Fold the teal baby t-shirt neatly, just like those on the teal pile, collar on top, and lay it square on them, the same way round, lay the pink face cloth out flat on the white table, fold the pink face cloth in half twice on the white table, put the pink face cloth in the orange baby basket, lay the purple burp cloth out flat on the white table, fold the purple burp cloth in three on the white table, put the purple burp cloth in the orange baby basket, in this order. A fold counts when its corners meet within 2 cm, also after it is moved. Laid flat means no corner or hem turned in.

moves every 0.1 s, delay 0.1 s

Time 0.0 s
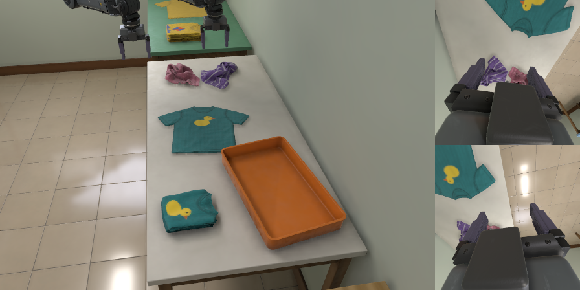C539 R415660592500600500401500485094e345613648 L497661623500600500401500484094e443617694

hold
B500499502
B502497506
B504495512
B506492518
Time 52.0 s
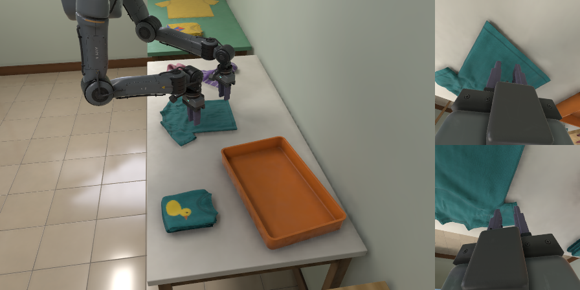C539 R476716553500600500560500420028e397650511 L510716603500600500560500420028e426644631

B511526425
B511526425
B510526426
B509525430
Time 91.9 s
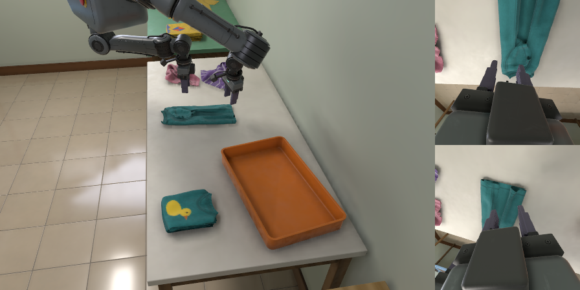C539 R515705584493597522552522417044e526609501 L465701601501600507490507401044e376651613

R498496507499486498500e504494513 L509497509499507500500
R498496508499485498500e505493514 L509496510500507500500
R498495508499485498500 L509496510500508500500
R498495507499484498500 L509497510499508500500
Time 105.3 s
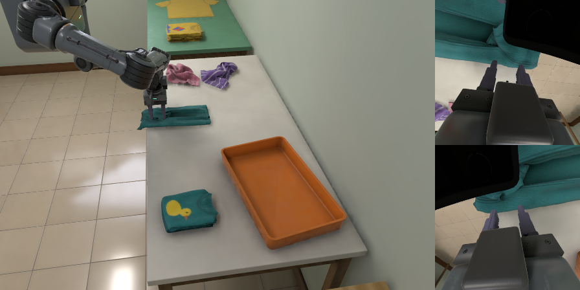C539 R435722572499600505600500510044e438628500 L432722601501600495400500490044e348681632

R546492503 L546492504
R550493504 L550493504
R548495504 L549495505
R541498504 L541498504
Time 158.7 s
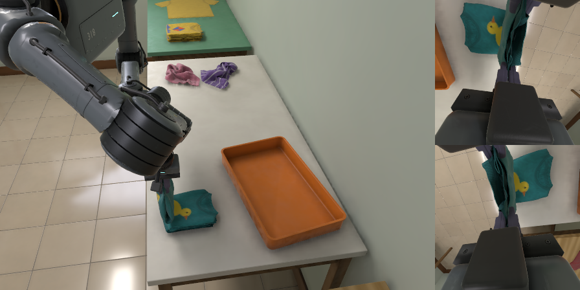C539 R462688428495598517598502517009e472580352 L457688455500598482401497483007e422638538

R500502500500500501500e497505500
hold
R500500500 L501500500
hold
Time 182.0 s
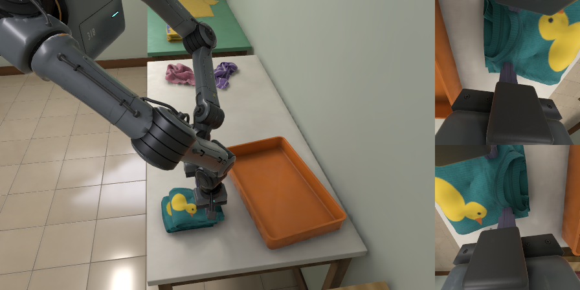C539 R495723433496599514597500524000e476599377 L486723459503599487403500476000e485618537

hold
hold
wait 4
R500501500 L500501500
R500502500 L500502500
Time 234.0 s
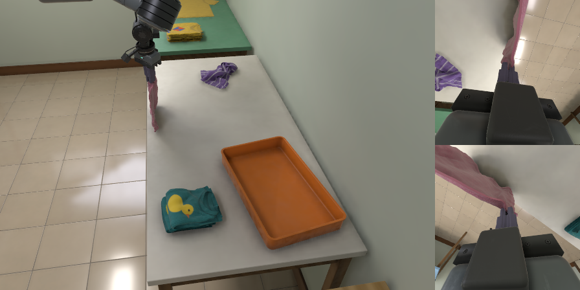C539 R435670559500599513581508442003e462576485 L426671615501599486401499485003e434577694

R520522503499501500500 L520522503
R522520503499501500500 L522519503499499501500
R521517504 L521517504499499501500
R520514503499500500500 L520514504500500501500e503500496
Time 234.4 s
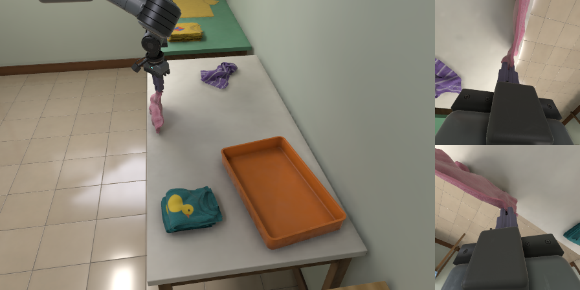C539 R443681560500599512581507442003e461581486 L434681616499599486401497484003e432581694

R518512502 L518512502500500501500
R516510502 L517510502
R513508502 L513508502
R508504501 L507504502
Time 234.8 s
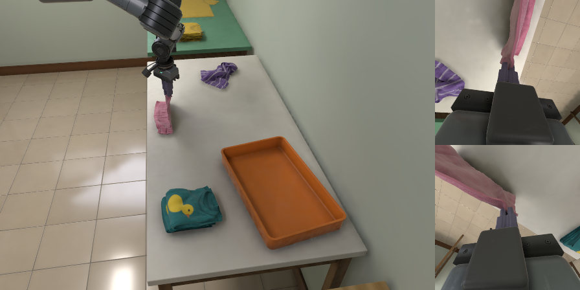C539 R451686561500599511581506442003e462582489 L442686618497599486401495484003e433582692

hold
L500500500
hold
hold
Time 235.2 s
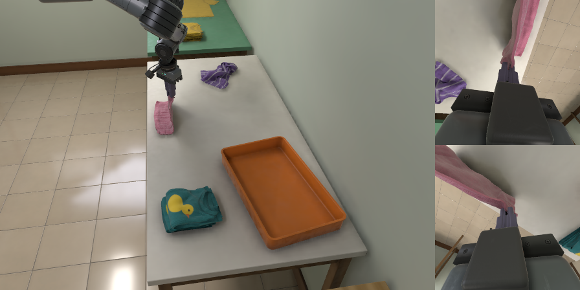C539 R453687562500599511581506442003e462583489 L444688618498599486401495484003e433582692

L500499500500500501500
Re503499502 Le501501501
Re503501501 Le501503502
Re502505499 Le501505503
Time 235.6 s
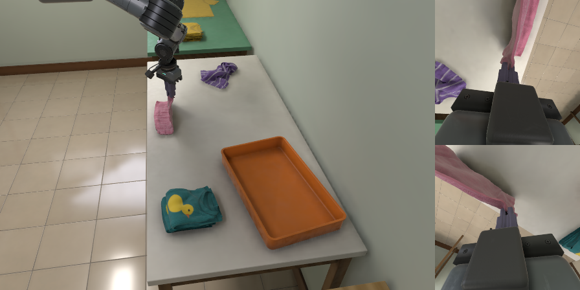C539 R453687562500599511581506442003e462582489 L444687618497599485401495484003e434583692

R500499500e502506498 Le501505503
Re502507498 Le501507504
Re502508498 Le501508504
Re502509498 Le501508504
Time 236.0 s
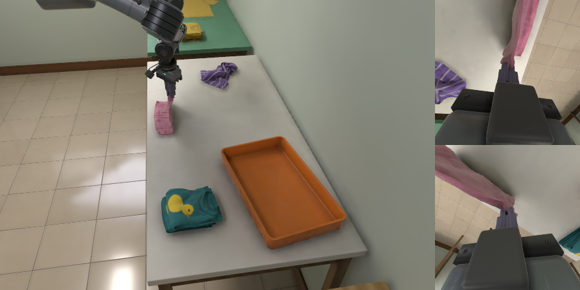C539 R453687562500599511581506442003e463586488 L444687618497599485401495484003e434586694

Re502508498 Le501508503
Re502508499 Le501507503
Re502508499 Le501507503
Re502508499 Le501508503
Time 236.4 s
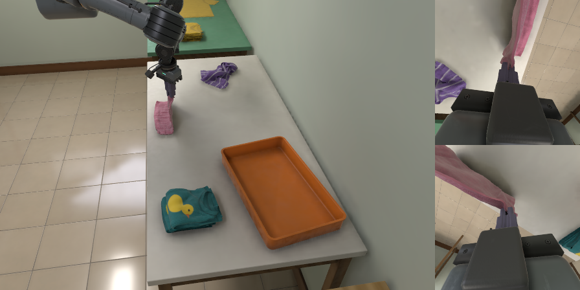C539 R453687562500599511581506442003e464589487 L444687618497599485401495484003e434589695

R500500500e502507500 Le501507502
Re502505500 L500501500e501505502
R501501500
hold
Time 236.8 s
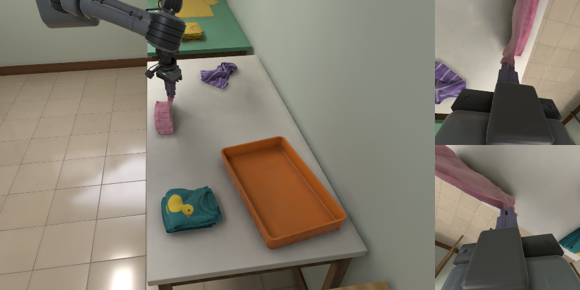C539 R453687562500599511581506442003e465591487 L444687618497599486401495484003e435592696

hold
hold
hold
hold
R504505500 L504505501
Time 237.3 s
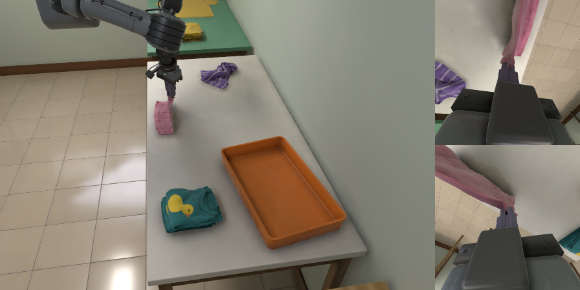C539 R453687562500599511581506442003e465592487 L444687618497599486401495484003e435592695

R509509501499500500500 L509509502500500501500
R512512502 L512512502
R514514503 L515514503499500501500
R517518502499501500500 L517518503499500502500
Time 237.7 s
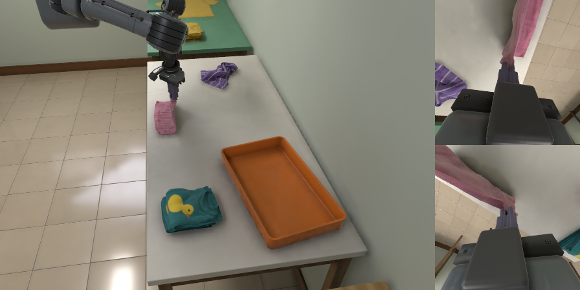C539 R457691562500599510581506442003e465593488 L448691619496599486401494484003e435594695

R520521503 L520521503500500502500
R524524504499500499500 L524524503500500502500
R526526504498500499500 L527526504499500503500
R528529504 L528529505499500503500
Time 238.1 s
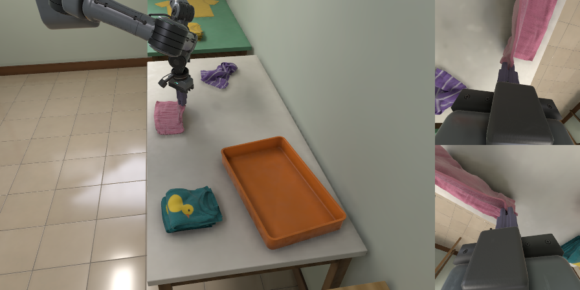C539 R465700563500600508581505442003e465597492 L457700620493599485402490485003e437598691

R531531505499500500500 L531531505500499503500
R533532505498500500500e504513526 L532532505500500504500
R533532505e504512529 L533532505499500504500
R530530505498501499500e501514527 L531530506499500503500
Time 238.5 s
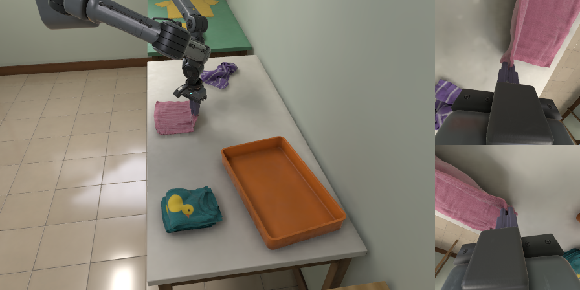C539 R479714566500600506581504442003e467604501 L470714622487598484402484485003e441605681

R527527503498501499500 L527527505500500503500
R521522503498500500500 L522522504500499503500
R517516502498500500500 L517516503500499502500
R512512502498500499500 L513512503500500501500
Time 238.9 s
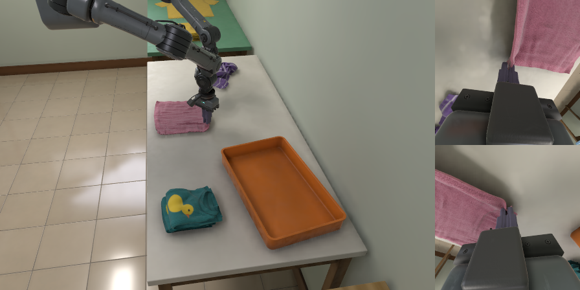C539 R491726567500600503581502441003e467610513 L482726624481597482403479485003e444612664

R509510501498500499500 L509510502500500501500
R507508500 L507507501
R505506501 L505505501500500501500
R504504501499501500500 L504504501
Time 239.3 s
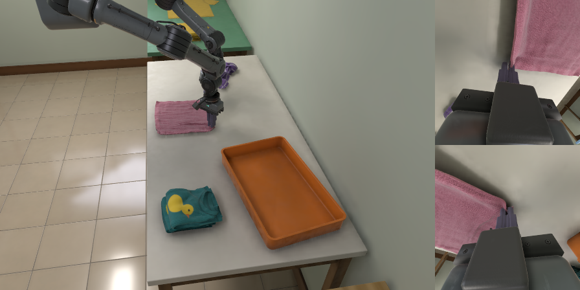C539 R495730568500600501581500441003e466613519 L486730624480596482404477485003e444615654

R502503500
R502501500499500500500 L502501501
R501500500
hold
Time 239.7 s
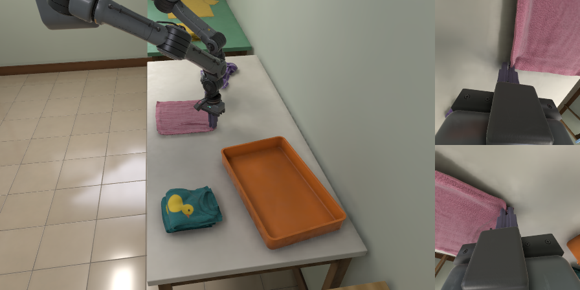C539 R496732568500600500581500441003e465614522 L487731625479596482404476485003e444617649

hold
R500500500500500500525 L500500500500500500531
hold
hold
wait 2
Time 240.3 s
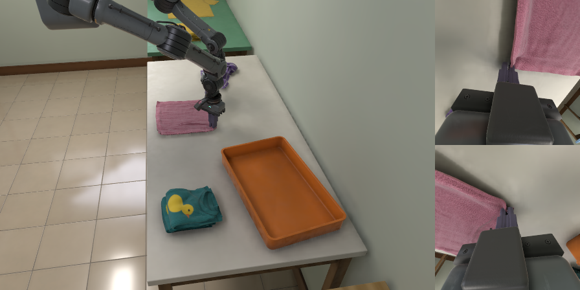C539 R496732568500600500581500441007e465614522 L488731625479596482404476485003e444617649

hold
hold
hold
hold
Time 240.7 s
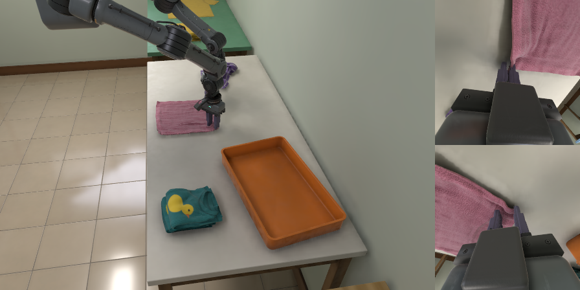C539 R496732568500600500581500441028e465614522 L488731625479596482404476485013e444617649

hold
hold
hold
R500499500 L502500501
R500498500 L504500501
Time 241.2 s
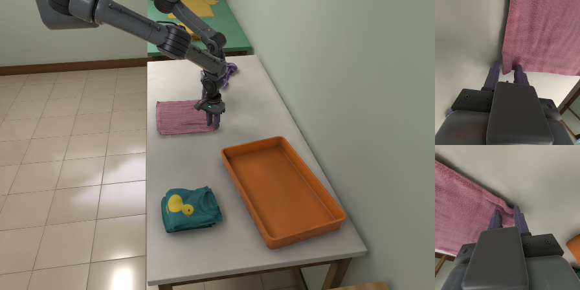C539 R496732568500600500581500441028e465614522 L488731625479596482404476485034e444617649

R501497499 L505499501
R500495499 L506498502
R500493500 L507496502
R500491500500499500500 L506495502
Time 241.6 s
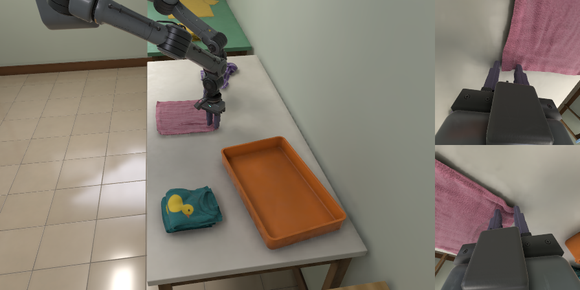C539 R496730568500600500581500441028e466613521 L490731625479596482404476485034e444618645

R500488500500496500500 L503494502502499499500
R500486501500491500500 L502490502503500496500
R500484500500486500500 L503484502503501493500
R500483499500484500500e506482495 L503480502504501491500e498486549
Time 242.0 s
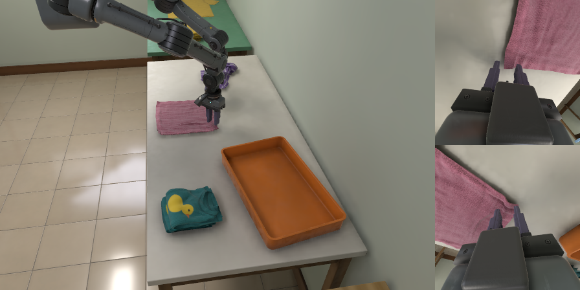C539 R496725568500600500585500447028e467609519 L491728626482597484403479484034e445615649

R501482497500484500500 L500479500504500491500
R500483497500486500500 L497480499503500492500
R500486497500488500500 L496482500502500494500
R500488497500490501500 L496484500502500495500
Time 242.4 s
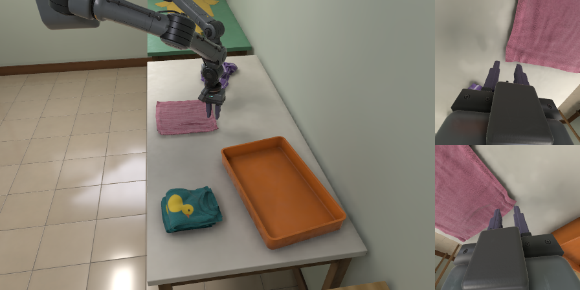C539 R496717567500600500595500468028e470602516 L492719627495599490401493484034e444609668

R500490498500493500500 L496488499502500496500
R500493499500495500500 L496491499501501497500
R500496500 L497495500
R500498501500499500500 L499498500500500500500
